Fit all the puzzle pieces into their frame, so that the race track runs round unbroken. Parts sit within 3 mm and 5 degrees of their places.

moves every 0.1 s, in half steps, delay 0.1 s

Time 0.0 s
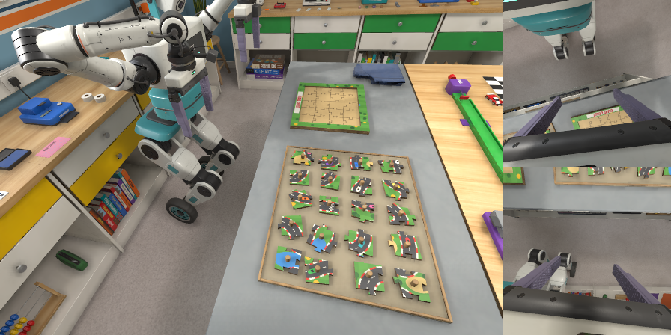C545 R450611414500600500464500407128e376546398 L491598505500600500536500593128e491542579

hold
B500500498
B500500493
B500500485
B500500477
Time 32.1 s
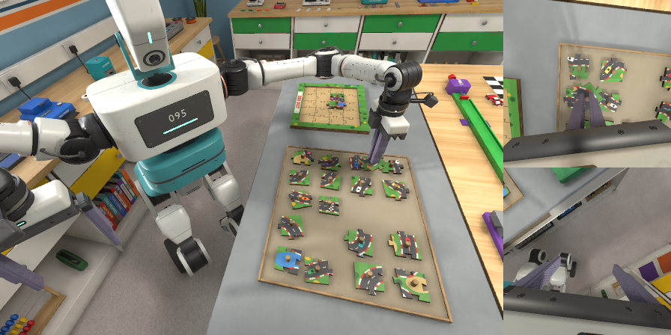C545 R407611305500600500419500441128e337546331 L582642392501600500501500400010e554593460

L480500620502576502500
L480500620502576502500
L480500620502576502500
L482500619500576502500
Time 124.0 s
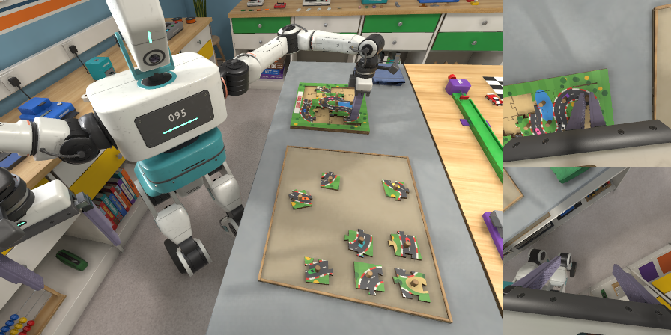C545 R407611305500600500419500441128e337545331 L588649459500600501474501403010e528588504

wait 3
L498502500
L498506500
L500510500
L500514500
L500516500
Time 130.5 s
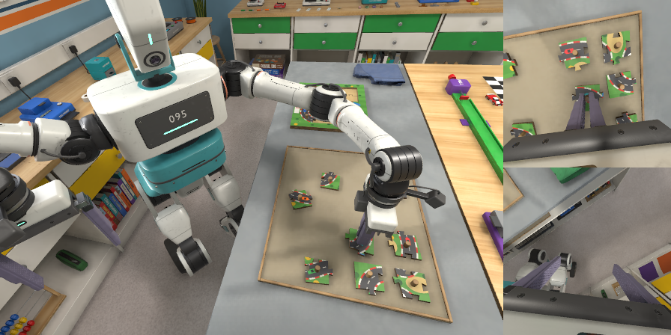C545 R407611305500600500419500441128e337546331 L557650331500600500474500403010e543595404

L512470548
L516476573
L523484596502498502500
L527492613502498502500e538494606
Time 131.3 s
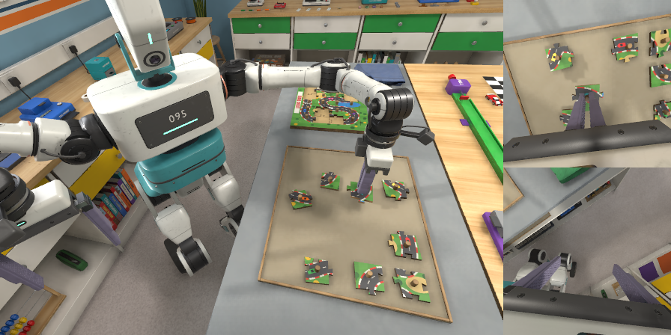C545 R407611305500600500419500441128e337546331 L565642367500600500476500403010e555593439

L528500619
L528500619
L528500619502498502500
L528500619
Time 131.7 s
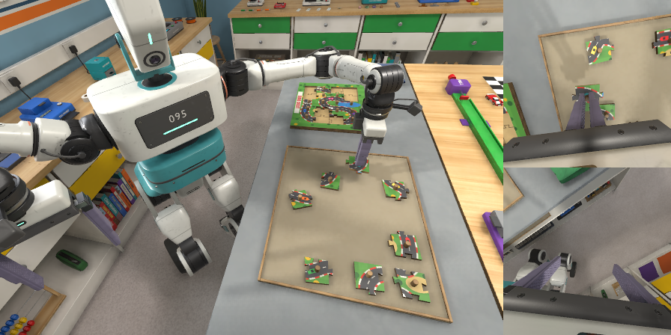C545 R407611305500600500419500441128e337546331 L571642390500600500477500403010e553594464

L528500619
L528500619500498500500
L526500619
L528500619502498500500
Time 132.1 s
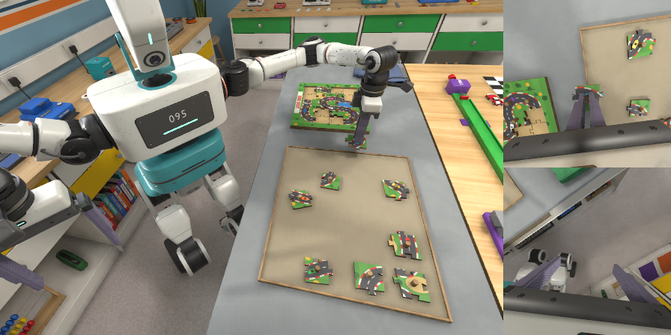C545 R407611304500600500419500442128e337546331 L578642420500600500478500402010e545592485

L528500619
L528500619
L528500619500498498500
L529500617e458494539
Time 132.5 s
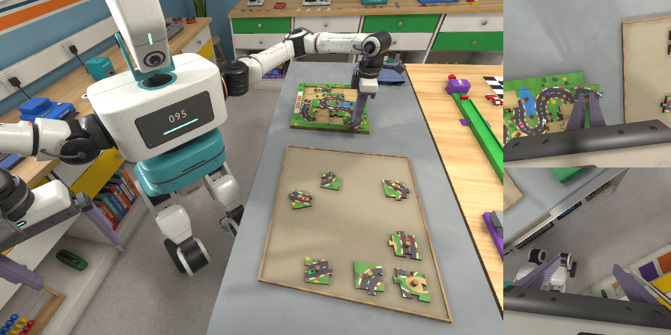C545 R407611304500600500419500441128e337546331 L584642444499600500479500402010e534589499

L529500617502498500500e468500528
L528500619502498500500e475500521
L528500619
L527500617
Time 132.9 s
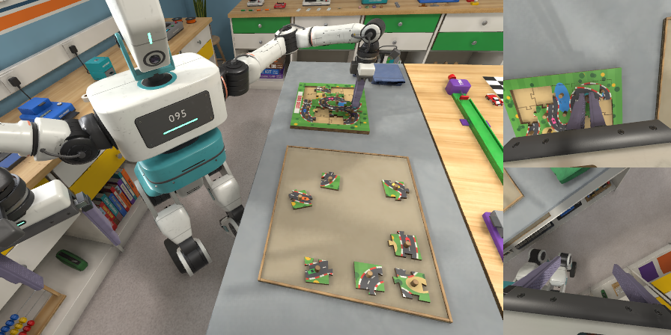C545 R407611304500600500419500441128e337546331 L591642473499600500481500402010e525589507

L524502604502498498500
L522508588
L517514565
L512520542
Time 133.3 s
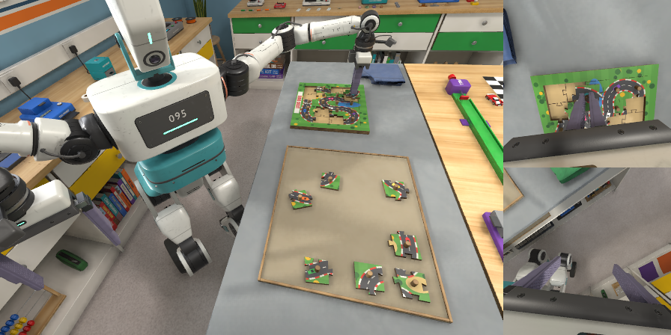C545 R407611305500600500419500441128e337546331 L596643497500600500482500402010e523587508

L507524523
L503524510
L500518502
L500512498
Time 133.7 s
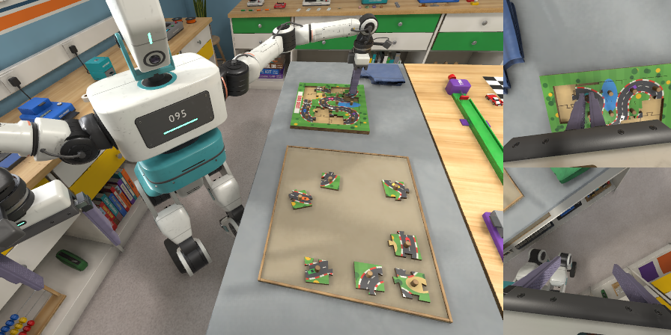C545 R407611305500600500419500441128e337546331 L598648503500600501482500402010e523588508

Le500506500
hold
hold
hold
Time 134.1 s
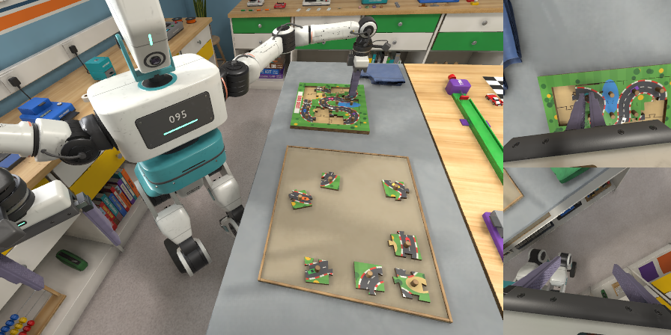C545 R407611305500600500419500441128e337546331 L598649503500600500482500402010e523588508

hold
L500502500500498500500
hold
L500506500
L500510500
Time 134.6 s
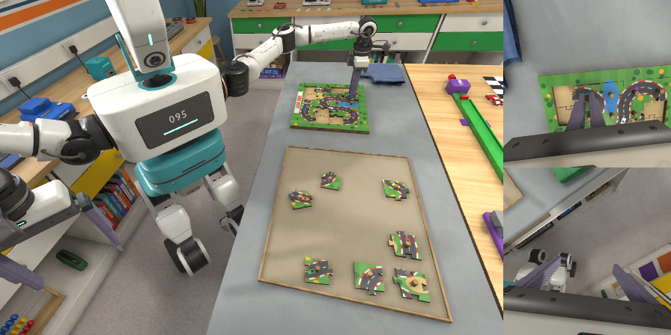C545 R407611305500600500419500441128e337546331 L598650503500600501482501402010e523588508

L500514498
L500514500
L500510500
hold
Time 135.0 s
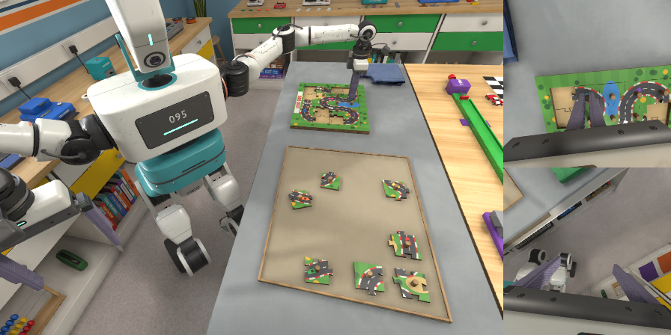C545 R407611304500600500419500441128e337546331 L598652503500600500482500402010e523589508

hold
L500502500500500500522
hold
hold
L500502500
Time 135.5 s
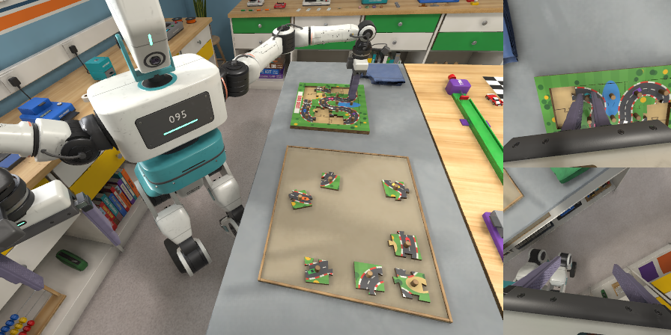C545 R407611305500600500419500441128e337546331 L598653503500600500482500402031e523589508

hold
hold
L500492500
L500480500
L497472494
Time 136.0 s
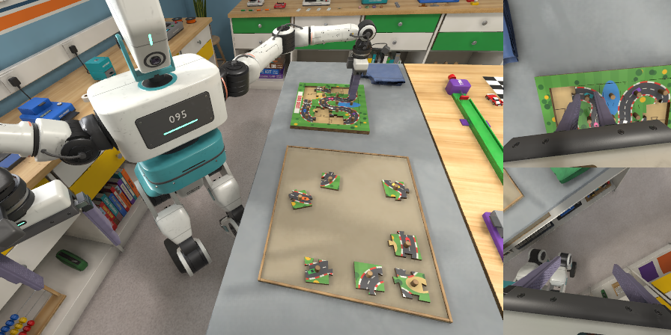C545 R407611305500600500419500441128e337546331 L598651503500600500482500402032e523589508

L491472479500502502500
L484476457500506502500
L477480432500512500500e491506507
L467484413500514500500
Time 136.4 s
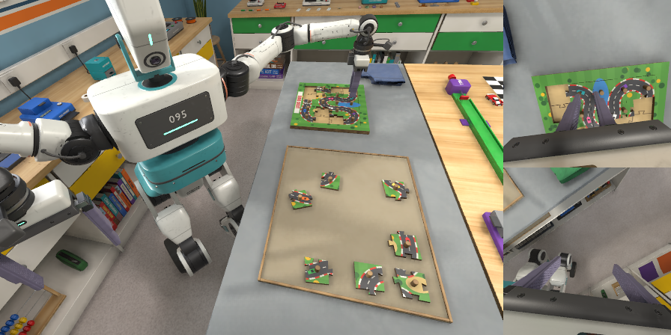C545 R407611305500600500419500441128e337546331 L596646498500600500480500402032e523587509

L461490398498516500500
L458496391498518502500
L459498387500518502500
L459500385500518502500e522508485
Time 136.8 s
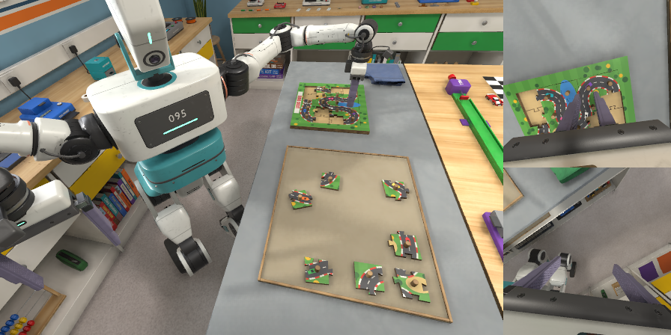C545 R407611305500600500419500441128e337546331 L587644473500600500467500406032e521588510

L457502387498518502500e529514480
L459500387498518502500
L459500387498518502500
L457500387500518502500
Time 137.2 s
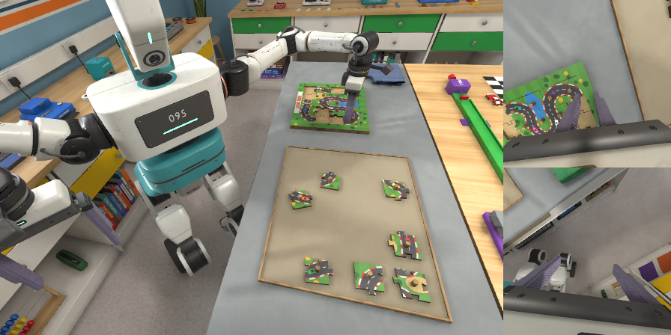C545 R407611305500600500419500441128e337546331 L577644448500600500454500411032e528589505

L458500389500518500500
L458500389498518500500
L458500389498516502500
L459500387498516502500
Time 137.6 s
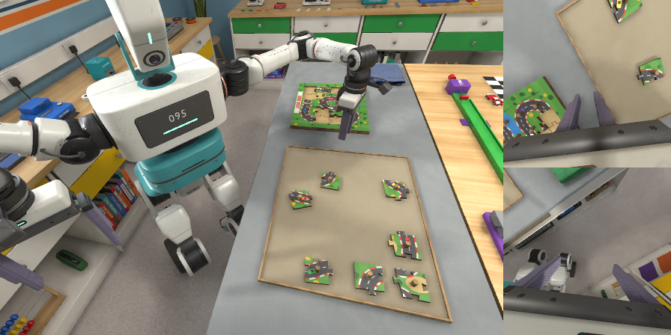C545 R407611305500600500419500441128e337546331 L568644423500600500442500419032e539591493

L459502387498518500500
L458500389500518500500
L458500389500518500500
L461500388498518500500e530504395
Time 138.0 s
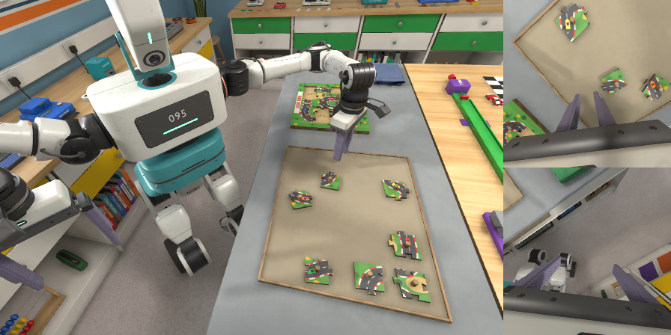C545 R407611305500600500419500441128e337546331 L558644398500600501432500427032e551594473

L461500388498518500500e522500396
L459500387498518500500
L456500389500518500500
L458500389498518500500
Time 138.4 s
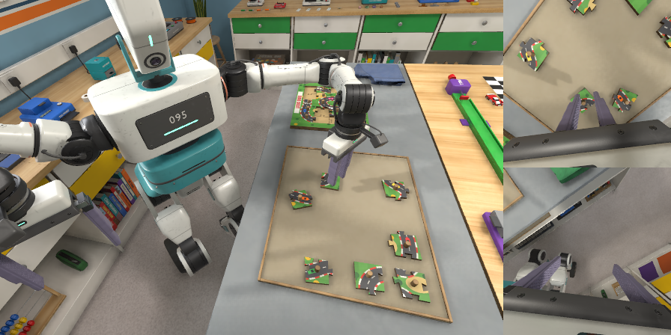C545 R407612305500600500419500441128e337546331 L550644376500600501423500436032e555595448

L458500389498518500500
L459500387498518500500
L459500387498518500500
L459500387498518500500
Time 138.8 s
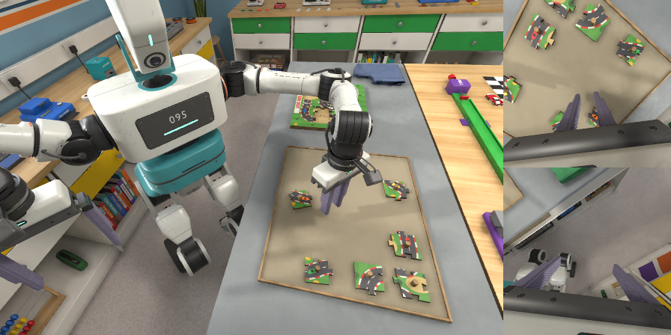C545 R407611304500600500419500441128e337546331 L539644348500600501414500449032e552594422

L459500387498518500500
L464502396498516500500
L468506409498514500500
L475510428496512499500
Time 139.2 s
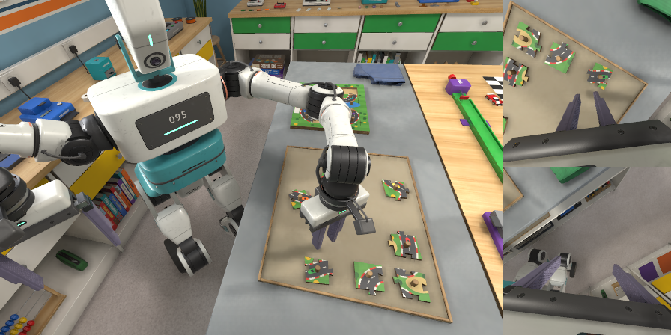C545 R407611304500600500419500441128e337546331 L530644324499600502408500460032e540592399

L485510449496508499500
L492508469498504500500
L496506483
L499504494
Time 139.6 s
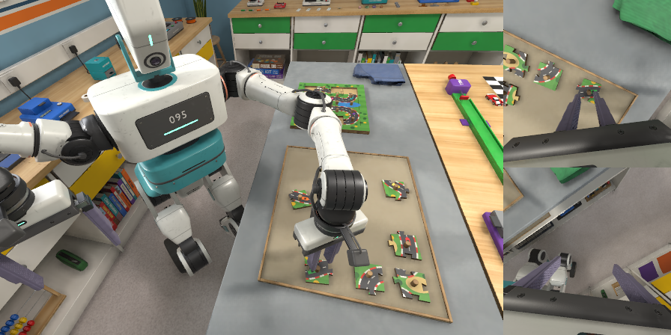C545 R407611305500600500419500441128e337546331 L527646315499600501406500465032e530591388

hold
hold
hold
L499518496498502500500
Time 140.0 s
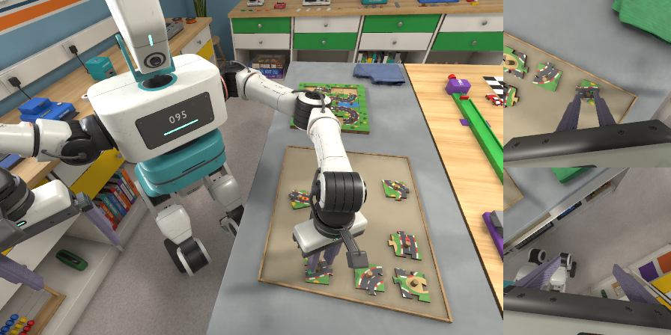C545 R407611305500600500419500441128e337546331 L527646314500600501406500465032e530591388

L497534492
L499532494
L500520498500500498468
L500510500
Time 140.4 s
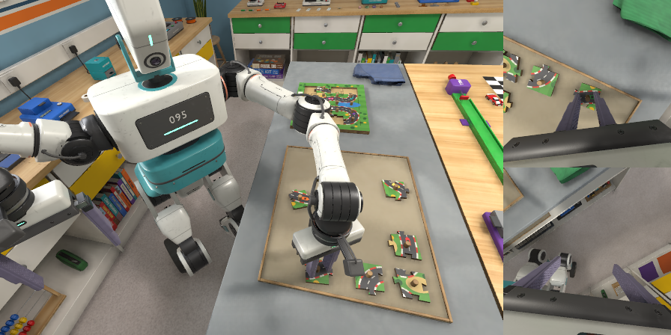C545 R407611304500600500419500441128e337546331 L526652313500600500406500466032e529594387

hold
hold
hold
hold
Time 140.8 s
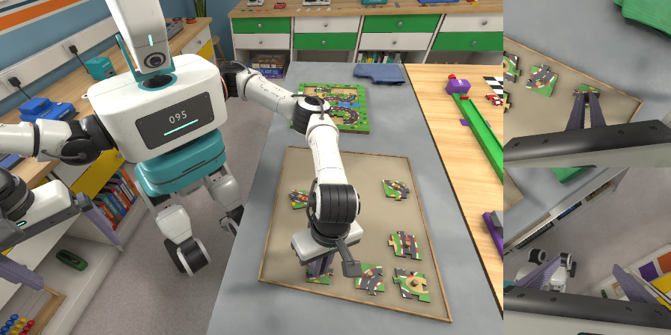C545 R407611305500600500419500441128e337546331 L526653313501600500406500466011e529594387

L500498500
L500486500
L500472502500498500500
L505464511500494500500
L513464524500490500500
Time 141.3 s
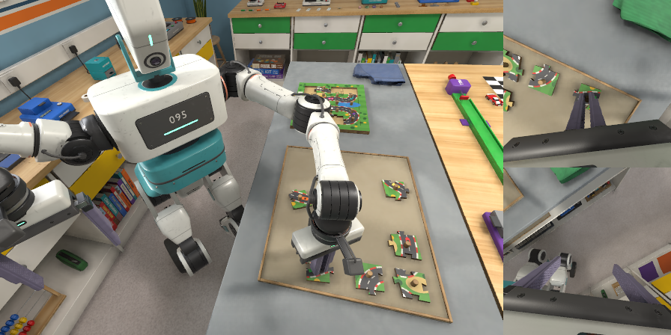C545 R407611304500600500419500441128e337546331 L526650313501600500406500465010e529593387

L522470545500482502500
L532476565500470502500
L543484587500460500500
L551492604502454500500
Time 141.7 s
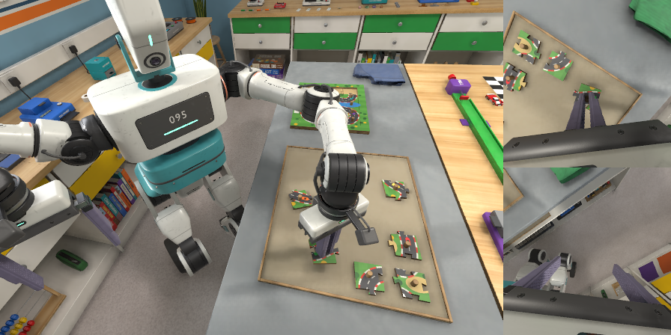C545 R407611304500600500419500441128e337546331 L530644320500600499411500455010e538591396

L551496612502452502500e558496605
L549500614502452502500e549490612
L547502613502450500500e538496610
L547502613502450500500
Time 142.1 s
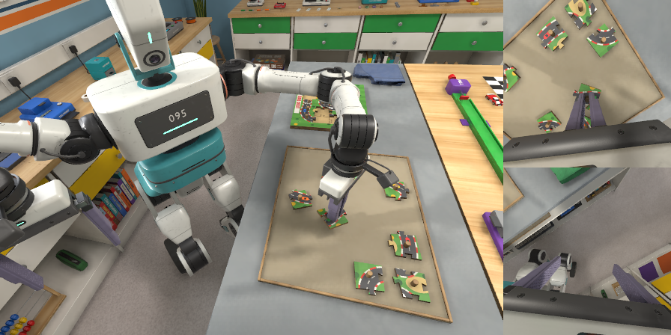C545 R407611304500600500419500441128e337545331 L542642346501600499435499424011e551591420

L547500613502452502500
L545500615502452502500
L543502615502450500500
L543500615502450500500
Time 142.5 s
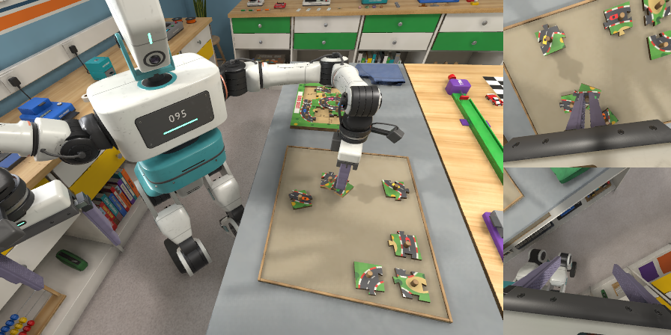C545 R407611305500600500419500441128e337546331 L553642372501600499468499405010e556592445

L541500617502452502500
L539500616502452502500
L537500616502452500500
L535500616502452500500
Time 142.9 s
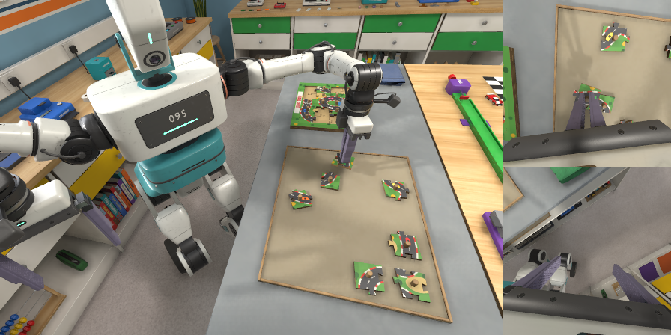C545 R407611305500600500419500441128e337546331 L562642398500600499506499400010e551592470

L535500616502452500500
L535500618502452500500
L533500617502452500500
L531500617502450500500
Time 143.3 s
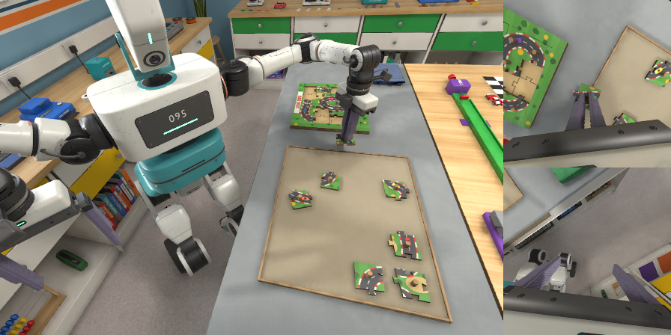C545 R407611305500600500419500441128e337546331 L570642424500600500543500410010e541591491

L528500619502450498500e441502563
L526500619502452498500
L526500619500452500500
L524500618500452500500
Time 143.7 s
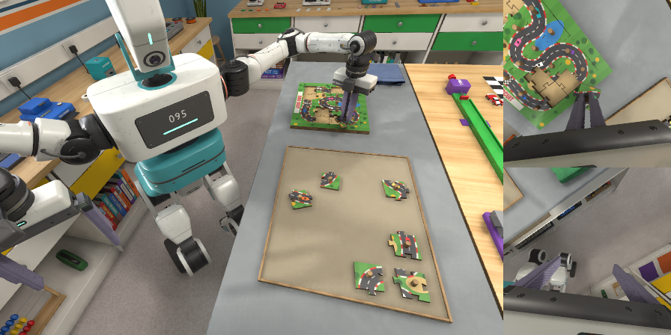C545 R407611305500600500419500441128e337546331 L576642447501600500570500429010e527591505

L522500618502452500500
L522500620502452500500
L520498620502452498500
L518498620502452498500
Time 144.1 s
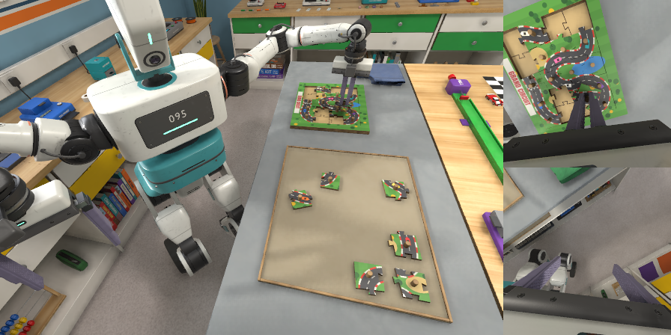C545 R407611304500600500419500442128e337546331 L582642477500600500593500464010e517589512

L518500621502452500500
L516502619502452500500e489496505
L512504605502456498500e494502503
L510508588502464498500e500500500
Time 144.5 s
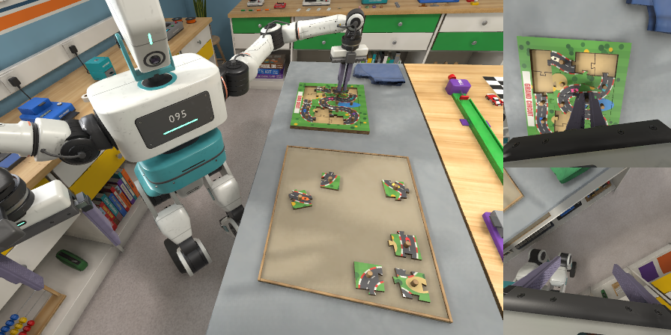C545 R407611305500600500419500442128e337546331 L585642504499600500600501501010e513588515

L509514566502474500500e506502497
L506520545502482500500
L503524525
L501524510500496500500
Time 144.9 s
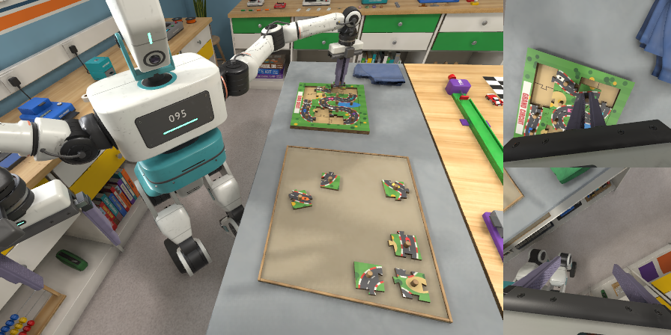C545 R407611305500600500419500441128e337546331 L587644519499600500598501522010e513588514

L502518502
L500512498
L500506498
hold
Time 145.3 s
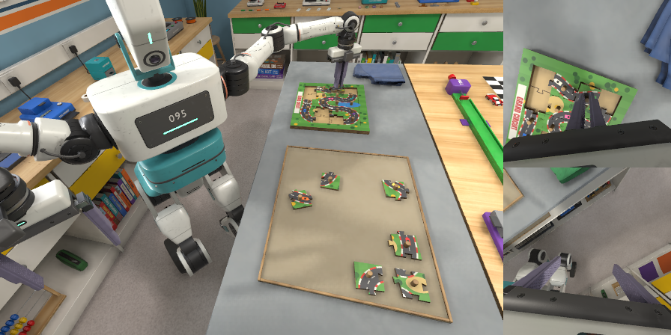C545 R407611305500600500419500441128e337546331 L587649521499600500597501525010e513589515

hold
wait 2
L498500502
L497502504500502498500
L497504504
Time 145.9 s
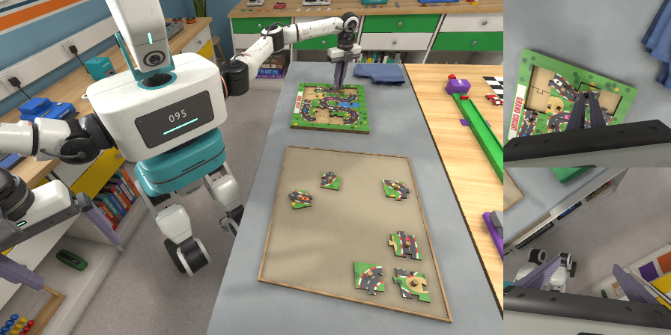C545 R407611305500600500419500441128e337546331 L587650521500600500597500525010e513589515

L500508502500500500500
L500512500
L500514498
L500510500
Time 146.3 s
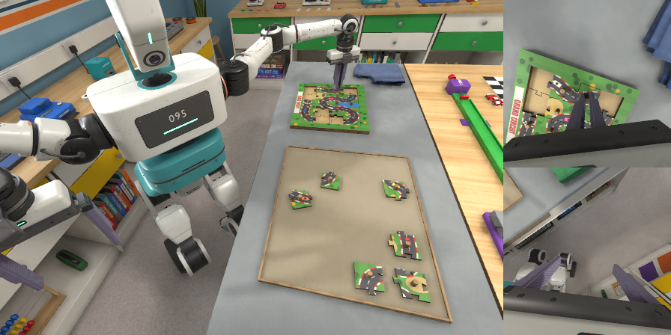C545 R407611305500600500419500441128e337546331 L587652522500600500597500525010e512590515

hold
hold
L500502500500500500522
hold
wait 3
